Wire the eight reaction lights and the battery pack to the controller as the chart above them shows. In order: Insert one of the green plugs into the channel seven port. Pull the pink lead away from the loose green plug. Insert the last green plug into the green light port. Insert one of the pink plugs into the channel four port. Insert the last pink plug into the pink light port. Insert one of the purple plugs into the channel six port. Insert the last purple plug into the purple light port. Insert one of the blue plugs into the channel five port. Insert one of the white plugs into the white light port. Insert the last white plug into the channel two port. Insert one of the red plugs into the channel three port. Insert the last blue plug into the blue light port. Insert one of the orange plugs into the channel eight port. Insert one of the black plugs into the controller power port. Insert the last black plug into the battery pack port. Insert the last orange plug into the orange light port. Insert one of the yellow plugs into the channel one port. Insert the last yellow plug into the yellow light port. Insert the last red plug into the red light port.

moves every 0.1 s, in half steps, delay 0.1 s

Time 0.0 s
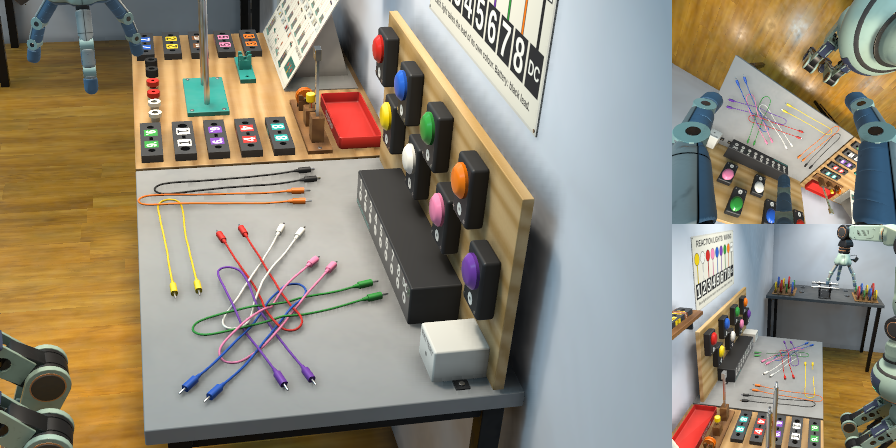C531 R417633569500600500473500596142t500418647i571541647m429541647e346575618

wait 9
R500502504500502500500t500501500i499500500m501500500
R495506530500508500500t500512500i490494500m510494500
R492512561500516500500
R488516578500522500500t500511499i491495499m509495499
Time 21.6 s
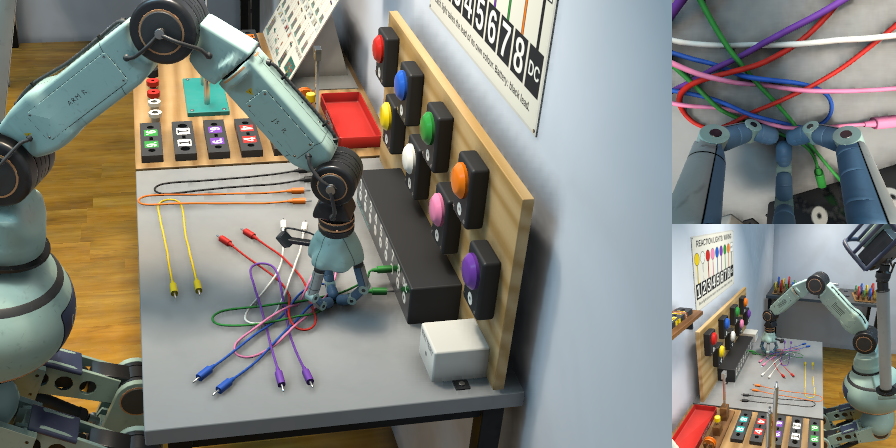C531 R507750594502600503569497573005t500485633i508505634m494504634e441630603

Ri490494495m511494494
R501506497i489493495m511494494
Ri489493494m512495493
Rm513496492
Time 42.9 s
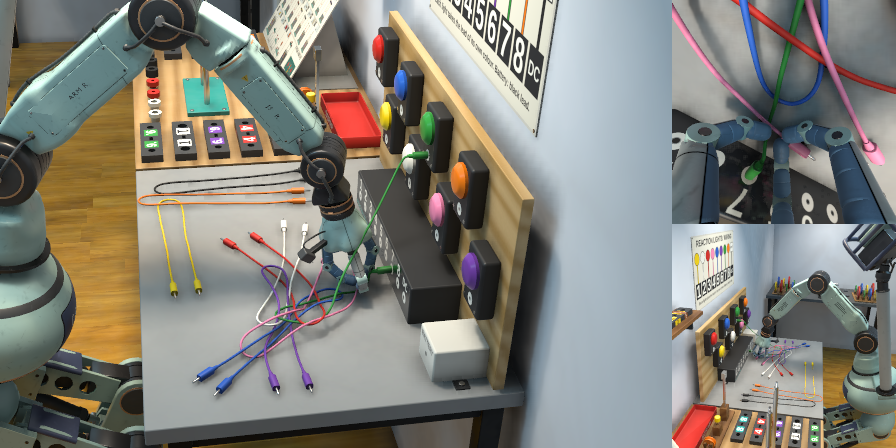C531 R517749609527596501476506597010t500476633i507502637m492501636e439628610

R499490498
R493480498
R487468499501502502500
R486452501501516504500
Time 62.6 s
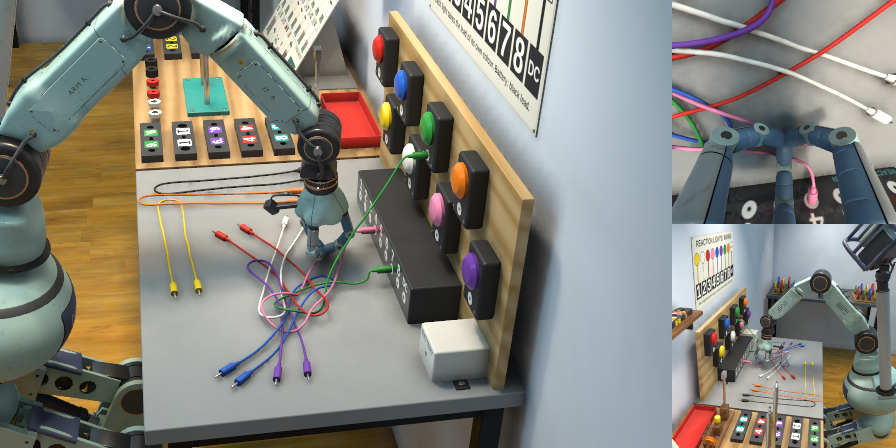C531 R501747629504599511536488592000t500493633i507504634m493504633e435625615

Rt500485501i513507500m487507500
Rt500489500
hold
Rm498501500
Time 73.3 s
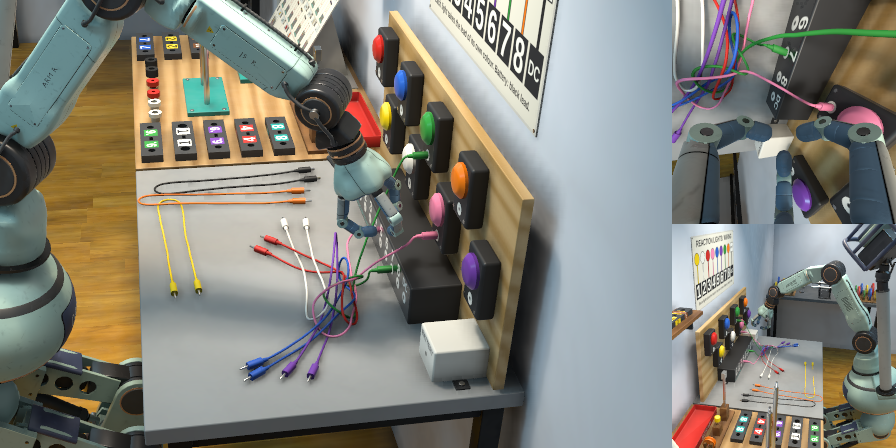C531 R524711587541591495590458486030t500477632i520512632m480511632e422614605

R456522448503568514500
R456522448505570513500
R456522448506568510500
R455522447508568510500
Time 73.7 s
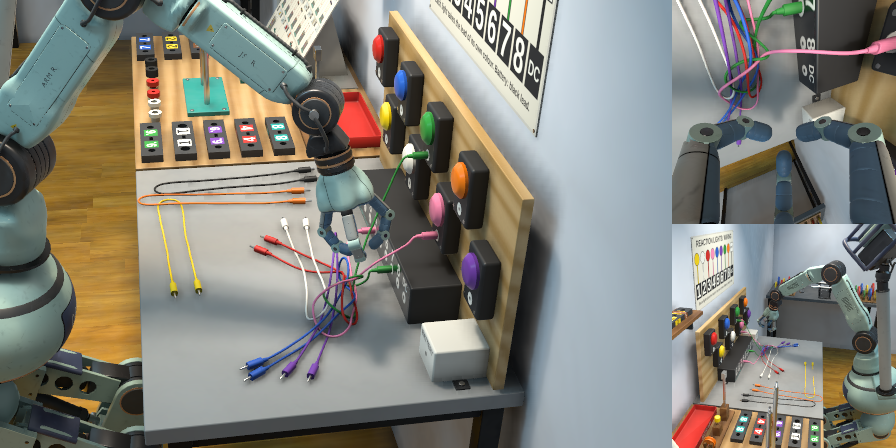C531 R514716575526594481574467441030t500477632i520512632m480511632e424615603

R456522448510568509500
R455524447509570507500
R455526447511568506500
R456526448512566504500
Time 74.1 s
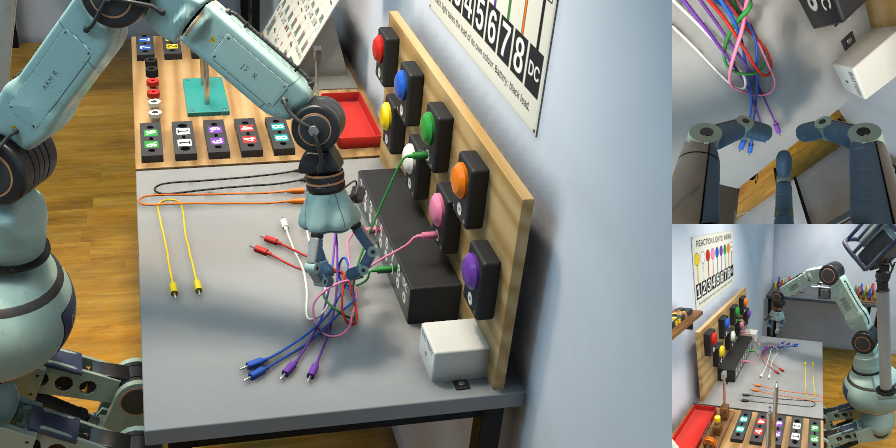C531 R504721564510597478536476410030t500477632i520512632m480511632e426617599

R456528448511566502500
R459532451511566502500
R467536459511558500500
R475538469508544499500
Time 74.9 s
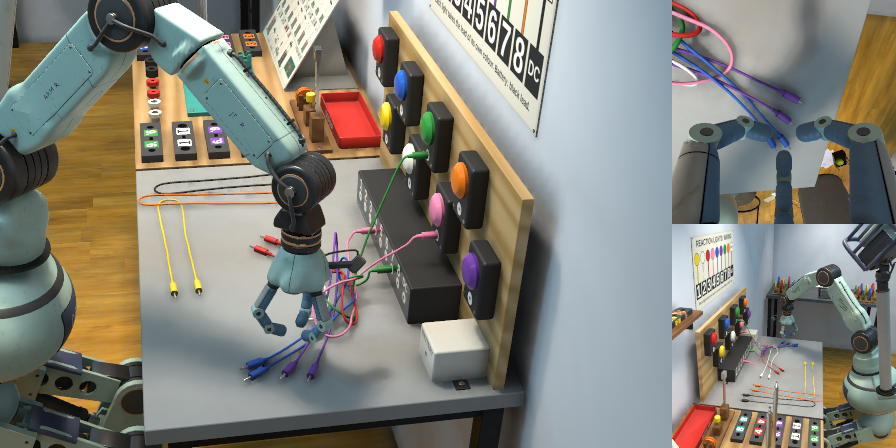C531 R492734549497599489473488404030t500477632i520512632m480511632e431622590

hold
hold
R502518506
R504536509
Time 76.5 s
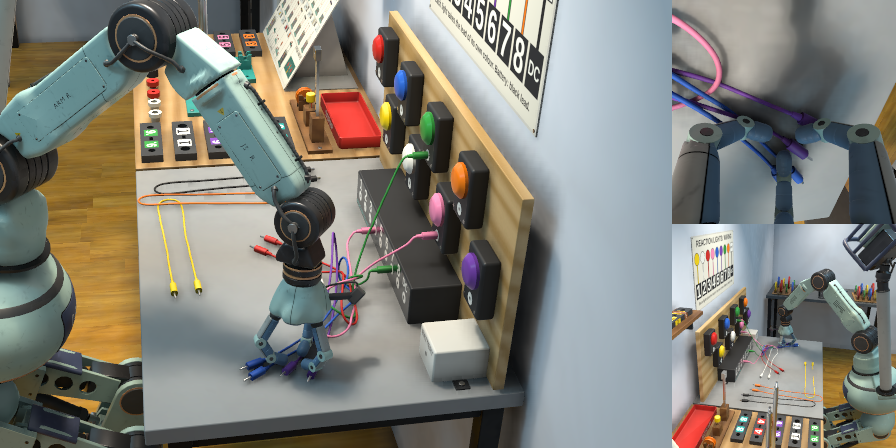C531 R492750552497599488472487405027t500478632i517511632m481511633e437629589

Ri493494502m508496502
Ri493494501m509495499
Ri493494501m510494498
Ri493493501m510494498
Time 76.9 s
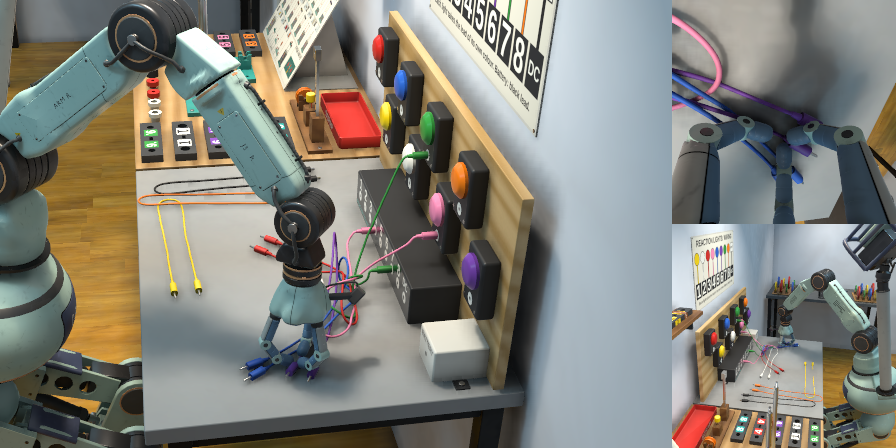C531 R492749552497599488472488405014t500478632i509505635m490505635e437629589

Rm510495497
Ri492494498m512496495
hold
Rm512498494
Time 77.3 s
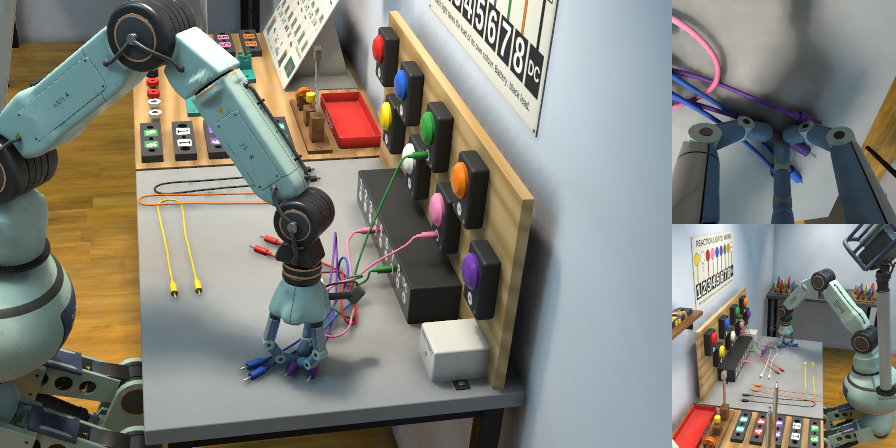C531 R492749552498599487472487405010t500477633i508503637m492502637e437629589

Ri493496497
hold
hold
R499502503
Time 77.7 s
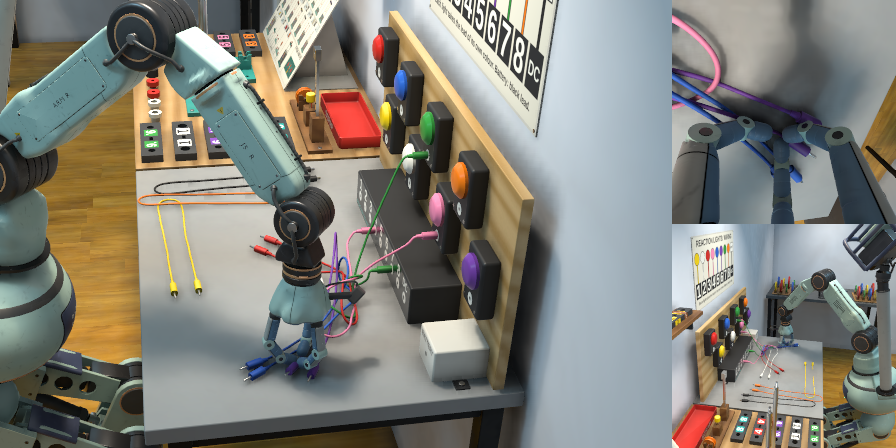C531 R492749552498599487472487405010t500477633i508502638m492501637e437629589

R498494501
R495482493
R491468482i492497497
R478460466i492496497
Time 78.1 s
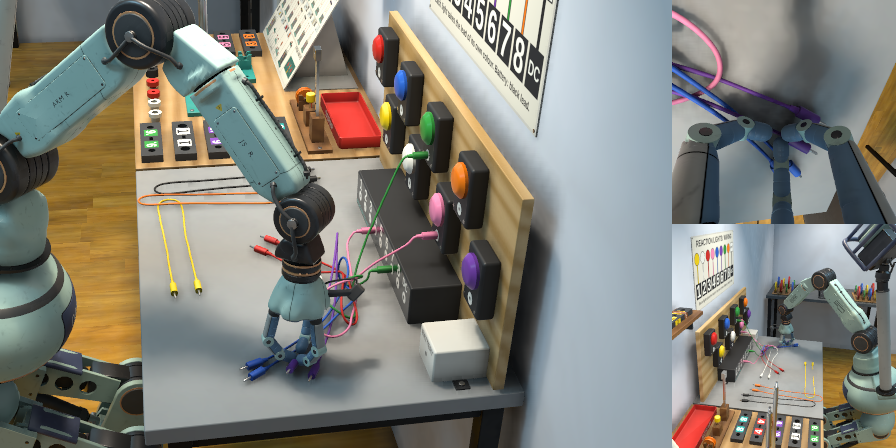C531 R491746550497599488472487405010t500477633i508501638m492500637e435627589

R468456450
R461460440i492496498
R458462437
R459466439
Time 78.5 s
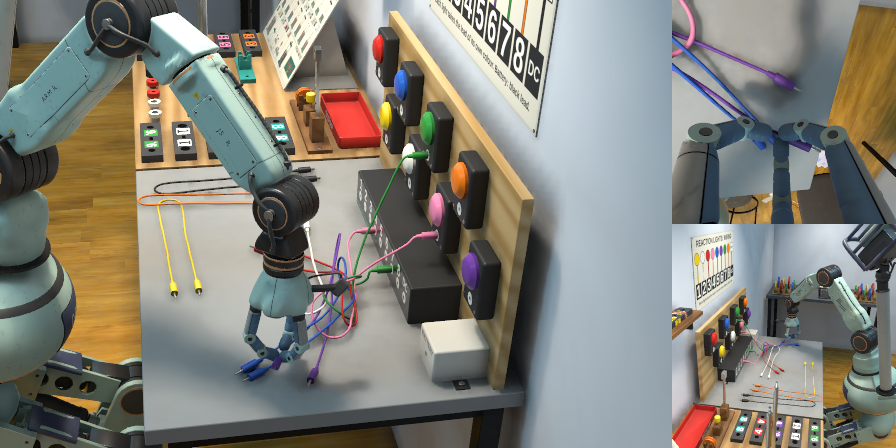C531 R484737539497599488472488405009t500477633i507496639m493502638e429622586

R461468440
R468476450
R477480468498498501500
R488480507498484501500
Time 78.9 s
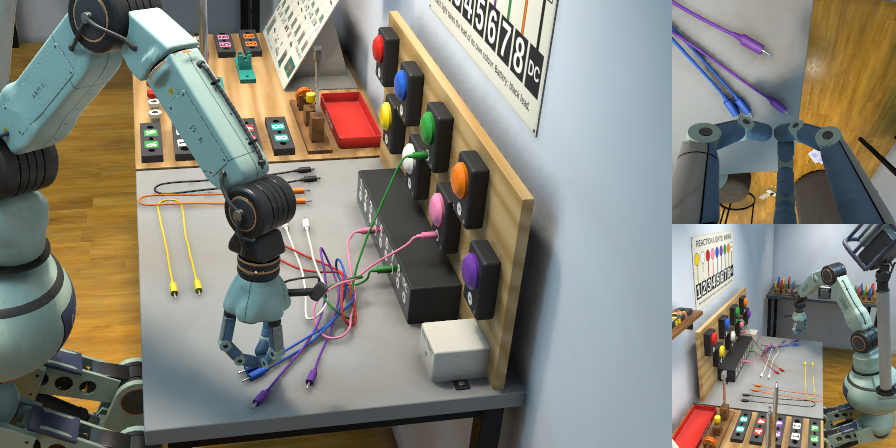C531 R477731528497599488473488405007t500477633i505494638m498503635e425620583

R497480546500468500500
R501476579500452500500
R500470599500440500500
R499468606501436502500
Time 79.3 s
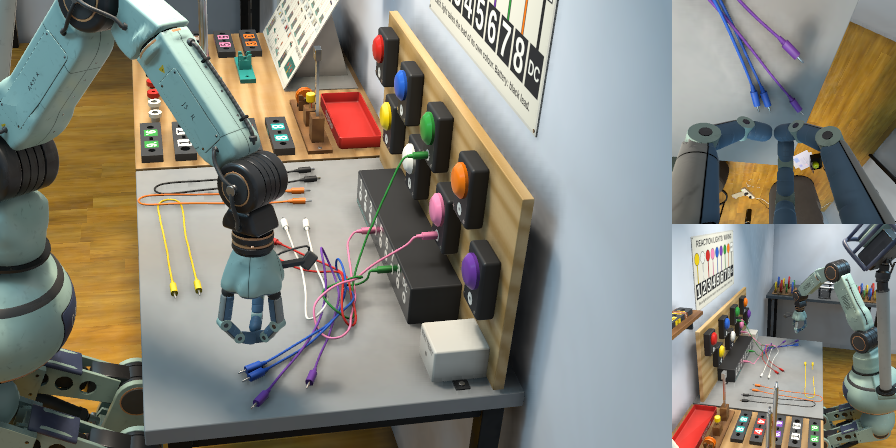C531 R476726543502599487506487401007t500477633i505494638m498503635e418613593

R500468605501436502500
R503470606501434502500
R504474608501434502500
R510484608503434501500
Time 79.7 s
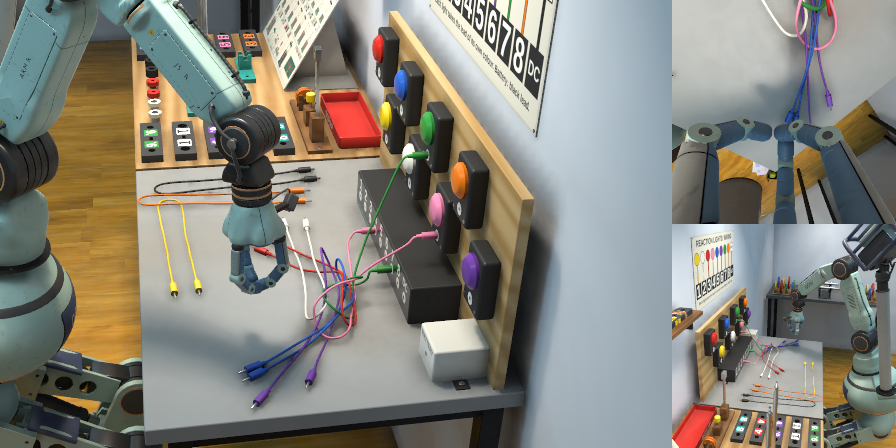C531 R476719566507599488552487416007t500477633i505494638m498503635e408607603

R517492609503434501500
R523502609503434501500
R528510605502436499500
R531514606502434499500
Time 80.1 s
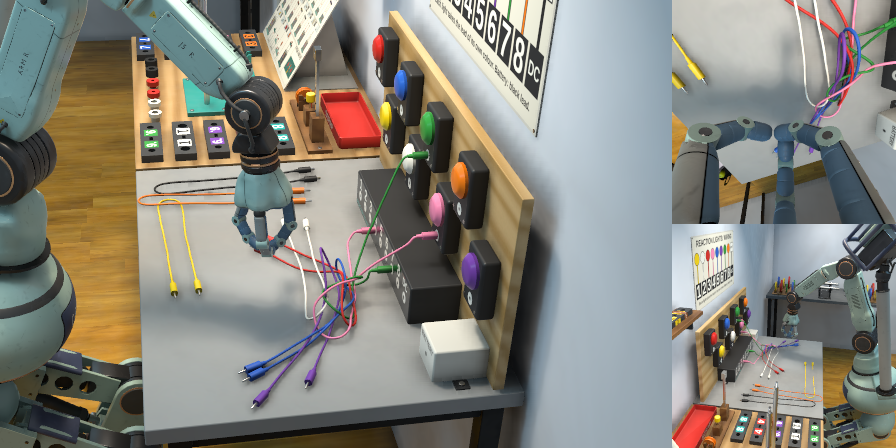C531 R481719589511599493586487450007t500477633i505494638m498503635e406606608

R533516605503434501500
R536518602503436501500
R542524597502434499500
R560536577502434499500
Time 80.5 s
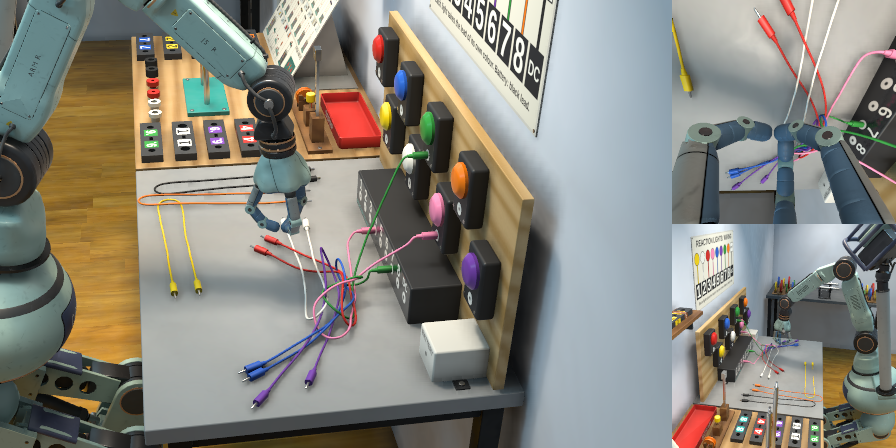C531 R488723611512599499599488497007t500477633i505494638m498503635e412608611

R579548553501436502500
R587558526500454500500
R589562508502470499500
R578558502
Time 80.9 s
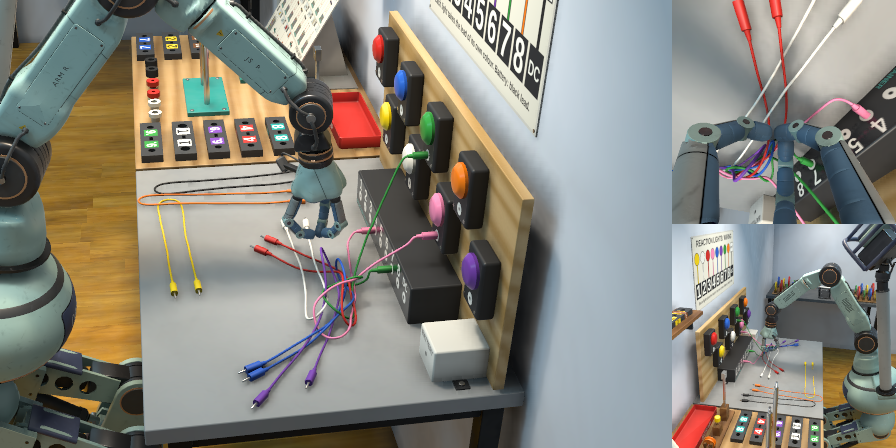C531 R506734619511599503594489532007t500477633i505494638m498503635e430620613

R561548502501496497500
R542536503
R527524502
R513512501
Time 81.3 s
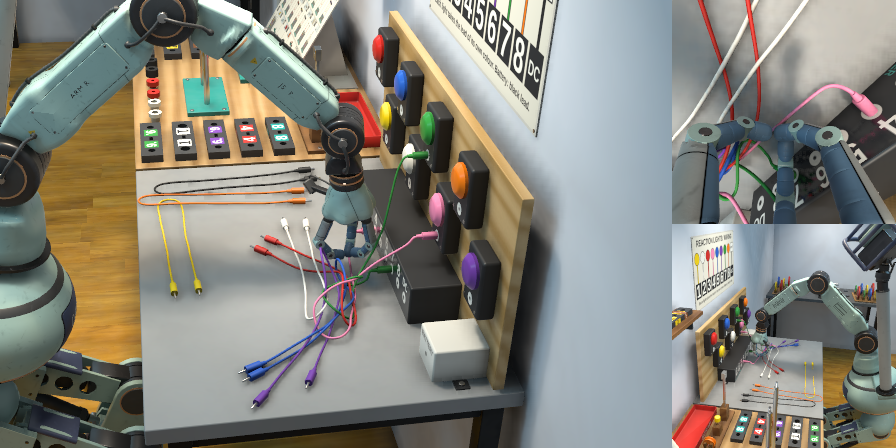C531 R516742619511599504593488534007t500477633i505494638m498503635e439628613

R504506500
hold
R500500500
Rt500507500i504508497m493502498
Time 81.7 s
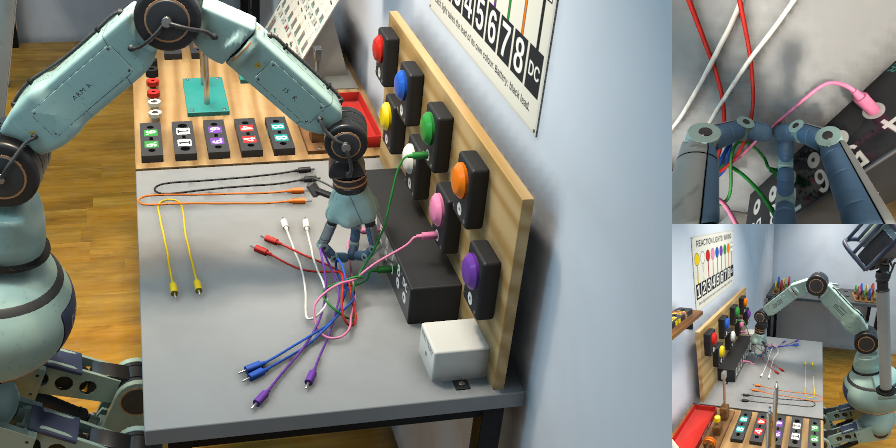C531 R516743620512599504593488534007t500477633i505494638m498503635e439629613

Rt500500499i518516498m482508498
R500498500
R500488500i511512497
R500476500t500499500
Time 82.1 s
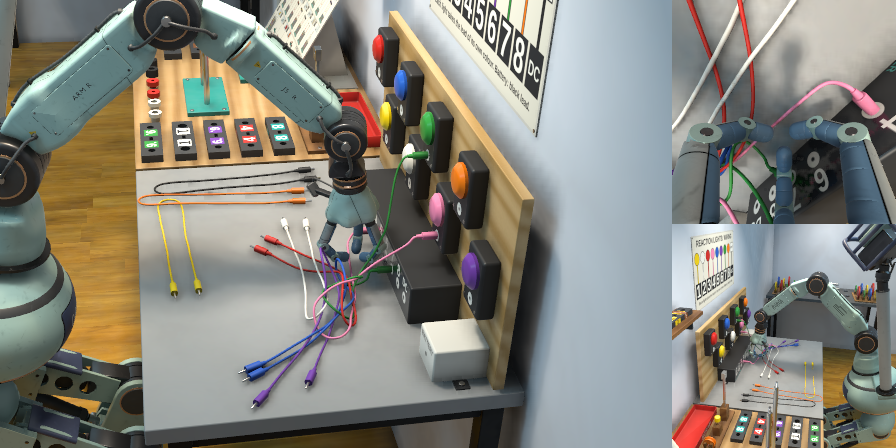C531 R516741620512599504593488534028t500477632i520510634m481511633e439628613

R500462500
R495454498500502500500
R471460492500510500500
R448468484501520502500
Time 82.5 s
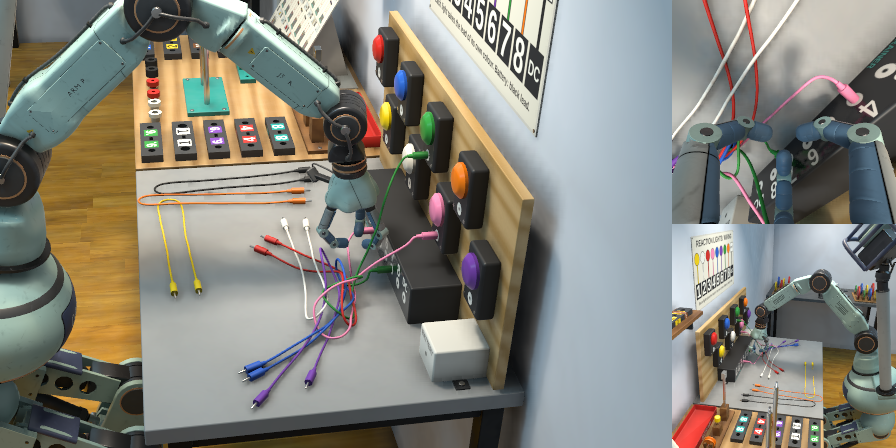C531 R514733619512599504594487531029t500478632i520512632m480511633e434623613

R443464469501540502500
R449458451500560500500
R461464434500568500500
R470474419501572502500
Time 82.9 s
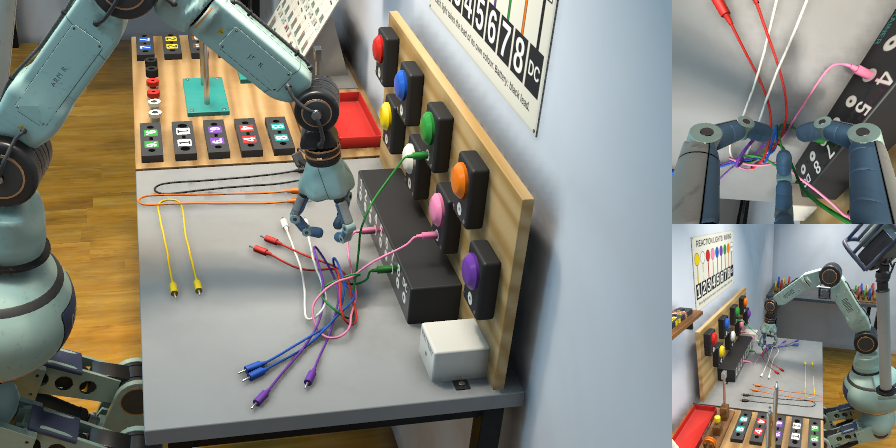C531 R503725609513599499599487492029t500478632i520512632m480511633e423615610

R476488413501572502500
R476496413498570501500
R478498410498570501500
R476500411500570500500
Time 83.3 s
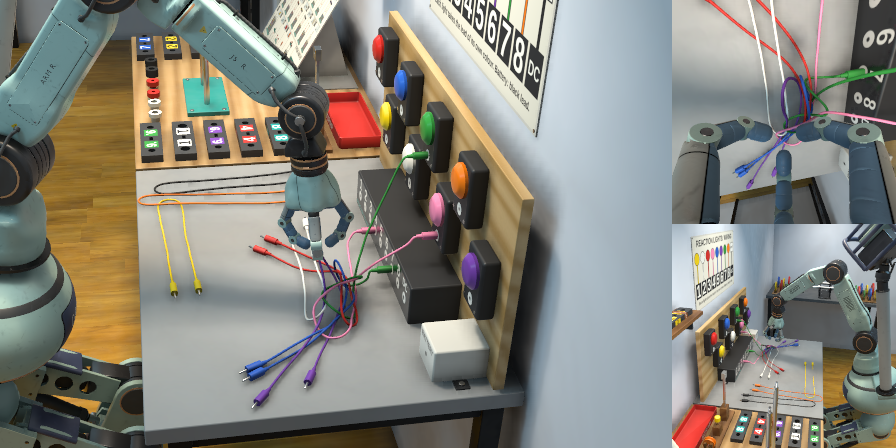C531 R498724589510599493581488443029t500478632i520512632m480511633e420613606

R476502411500570500500
R476502413498570501500
R478502412498570501500
R476500411498570501500
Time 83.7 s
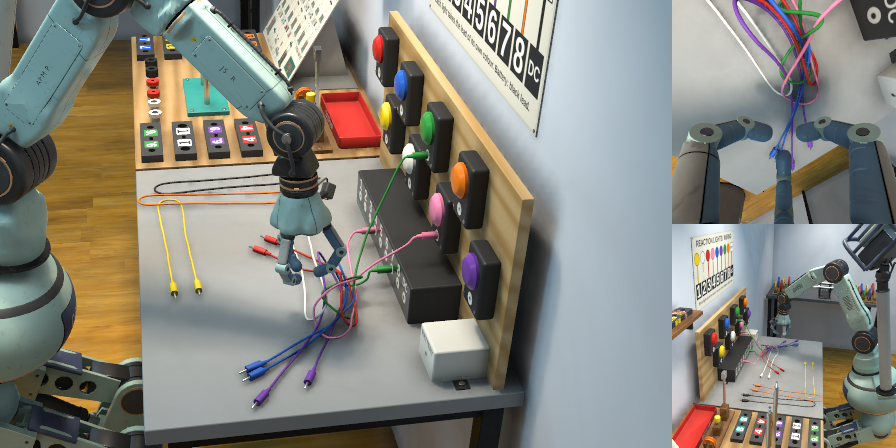C531 R492724568504599489534488407029t500478632i520512632m480511633e421614601

R476500413500568500500
R476504413500568500500
R478506410498570501500
R476508413498568501500
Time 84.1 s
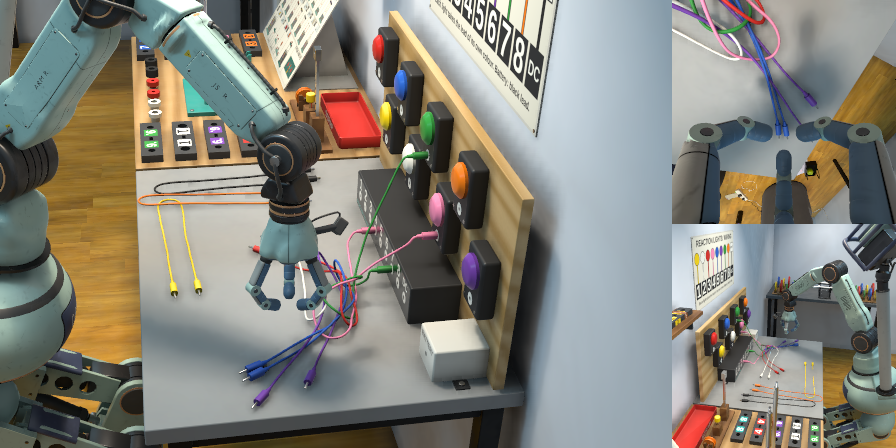C531 R487725551499599489489489401029t500478632i520512632m480511633e424616593

R481512424497558499500
R483518436498546501500
R487524456500526500500
R492522475
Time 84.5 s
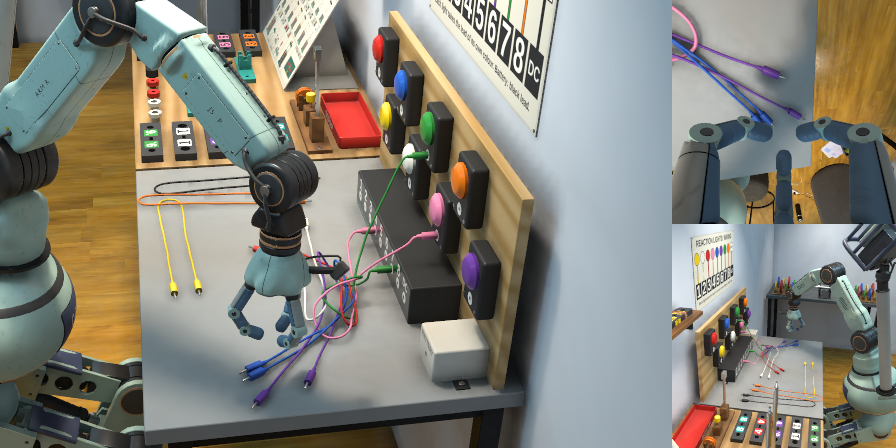C531 R484728537495599490457488410029t500478632i520512632m480511633e427620586

R496514491
hold
hold
R500500500
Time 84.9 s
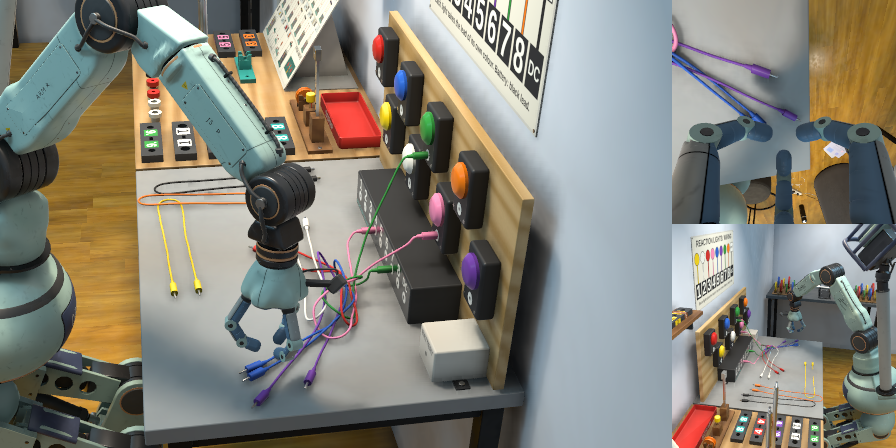C531 R483730535495599489457488410029t500478632i520512632m480511633e427621585

R500504500
R500522500
R500542500498502501500
R499558498
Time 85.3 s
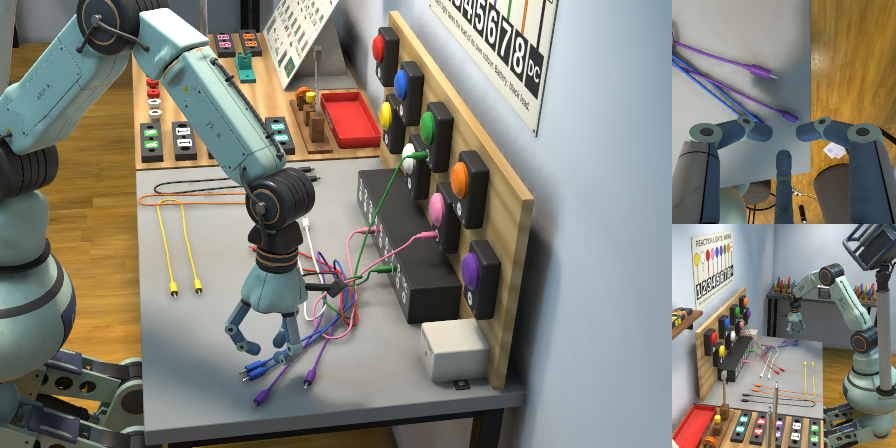C531 R483735535495599489457488411029t500478632i520512632m480511633e429623584

R499562498
R499558498
R500548500500500500500
R500534500
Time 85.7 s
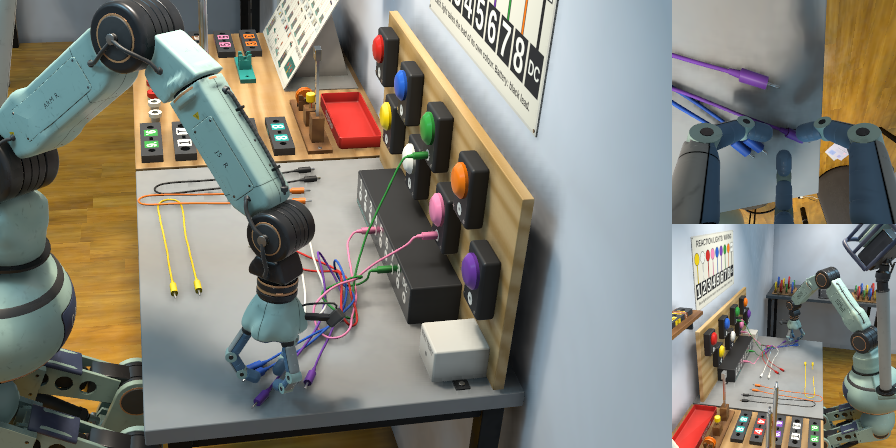C531 R483747535494599489456487411029t500478632i520512632m480511633e434628581

R500522500
R498510501
Rt500499501
R500504500
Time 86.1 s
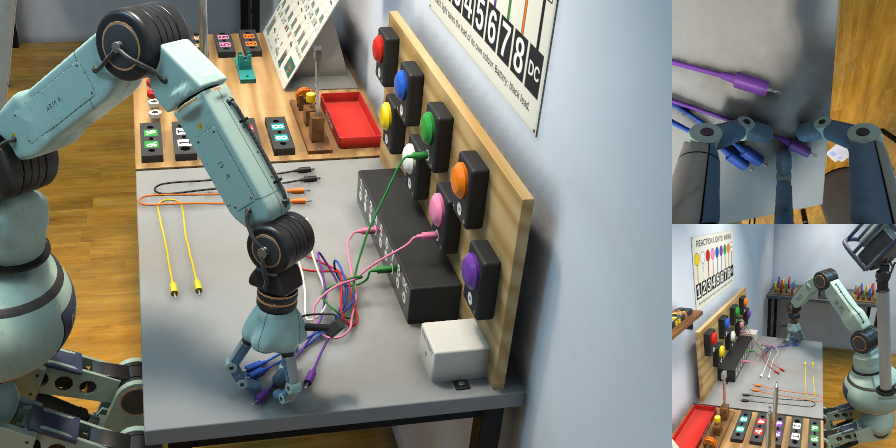C531 R483750535495599489456487411029t500478631i520512632m480511633e435629581

hold
Ri493495502m508496502
Rt500498502
Ri492495502m508495502
Ri491495499m510494498
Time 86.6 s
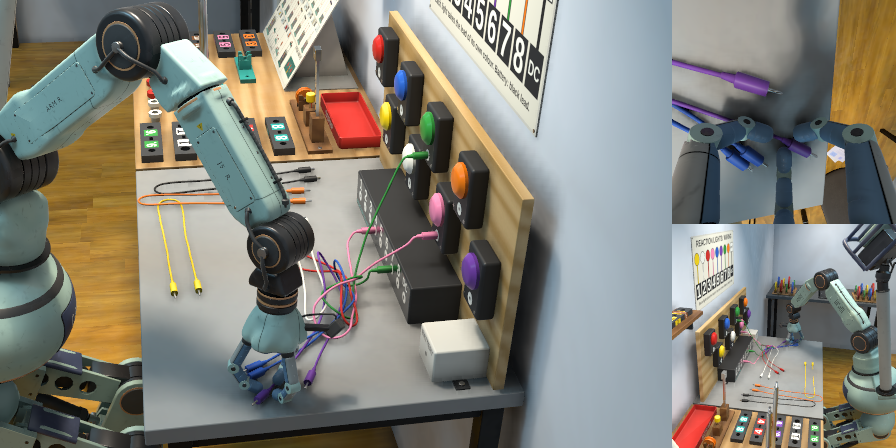C531 R483750535495599489456488411020t500478631i514508634m486508635e435629581

Ri490495498m510494497
Ri490494497m511494496
Ri489496497m512495495
Ri487497495m512496494
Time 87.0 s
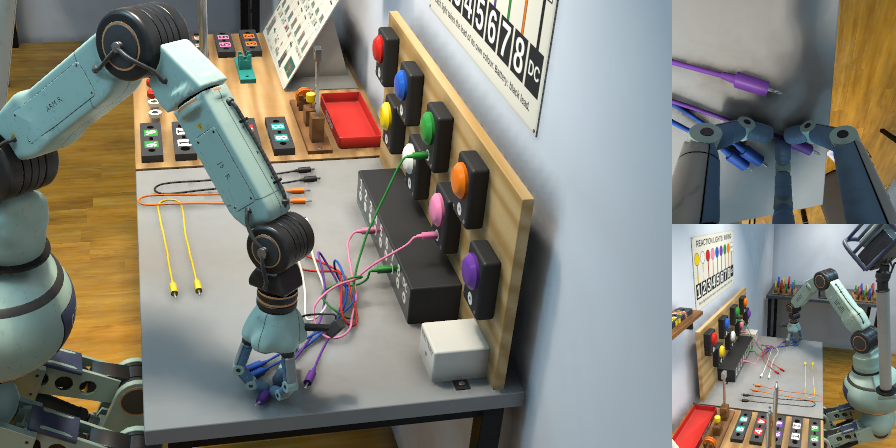C531 R483750535495599489456488411010t500478631i509503635m492503635e435629581

hold
hold
hold
R500498500
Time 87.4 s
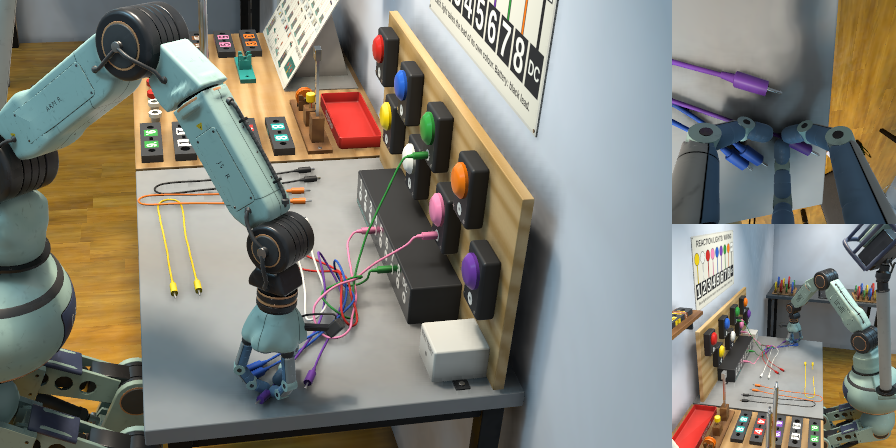C531 R483750535495599489456487411009t500478632i508502636m492502636e435629581

R500490500
R499480503
R500468506
R502458516
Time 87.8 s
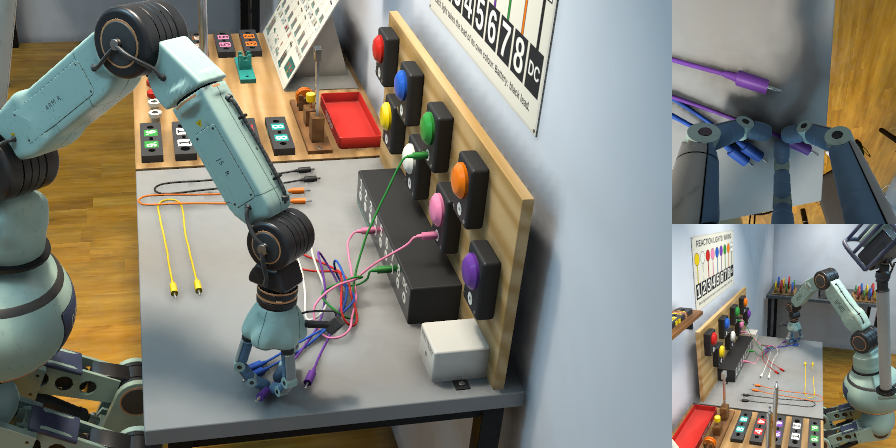C531 R483747535495599489456487411010t500477633i507501636m491502636e433627582

R504450526500496500500
R505446535501474502500
R505446539501448502500
R504452543501436502500
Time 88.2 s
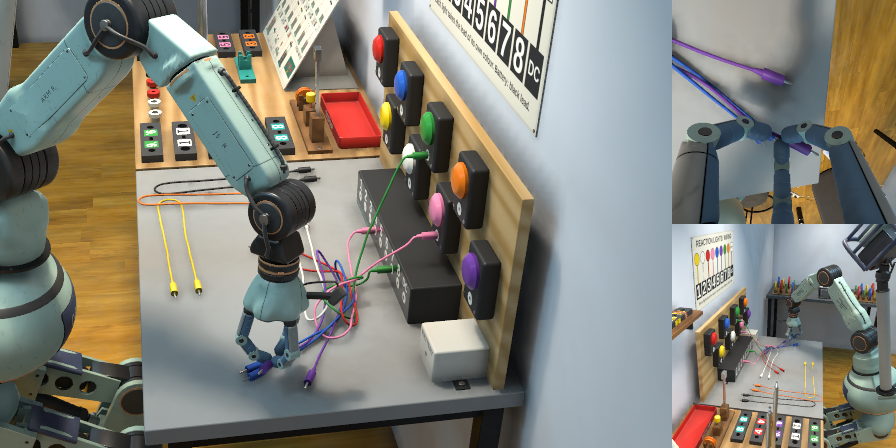C531 R484736541496599488469487406010t500477633i507501636m491502636e428620588

R504458548500432500500
R503464551500434500500
R503466557501432502500
R504472559501432502500
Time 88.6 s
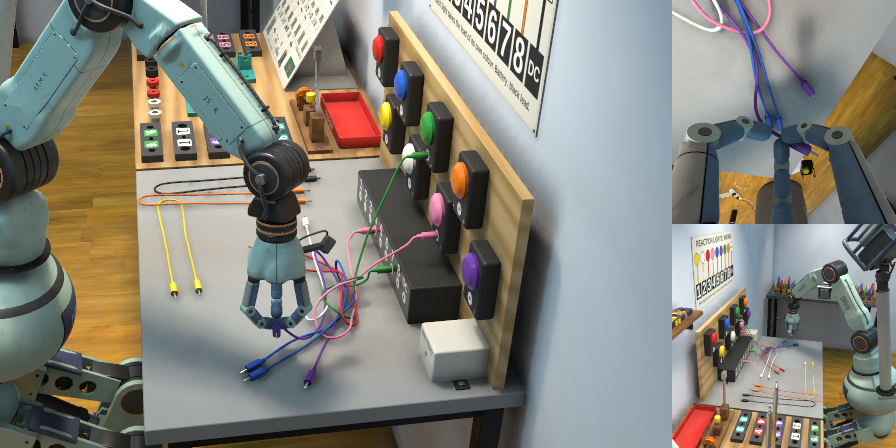C531 R484727552502599487519487403010t500477633i507501636m491502636e421614596

R504478559501434502500
R503480561503434501500
R503482561503434501500
R503484563500432500500
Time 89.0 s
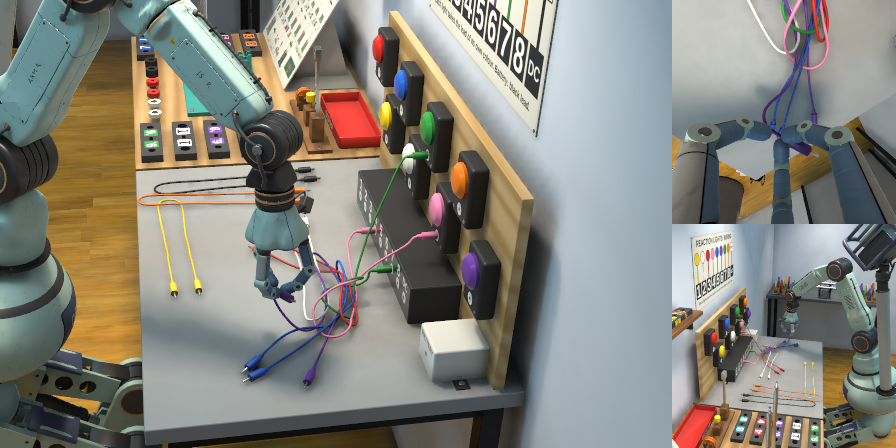C531 R485722565507599490563488424010t500477633i507501636m491502636e415610601

R503484563500432500500
R503488563501432502500
R508492564503432501500
R508496565503434501500
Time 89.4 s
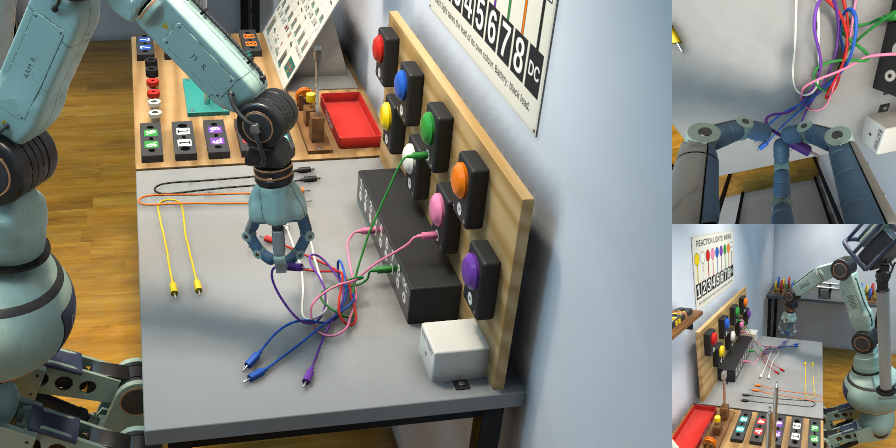C531 R486719579511599495593488465010t500477633i507501637m491502636e411608605

R510500563501434502500
R510504563500434500500
R511508562502432499500
R513510561503432501500
